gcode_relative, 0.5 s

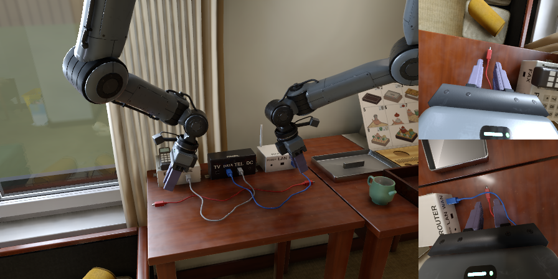R 302 -168 78, 0 -41 -91, -100 0 0, 26. L 303 262 76, 0 45 -89, 100 -1 0, 26. Base. Camera -493 269 545, 91 -16 -39, -19 -98 -4

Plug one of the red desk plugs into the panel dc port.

T2 G91 G1 X0.1 Y15.3 Z-31.5 A0.0 B0.0 C-0.5 S25.9
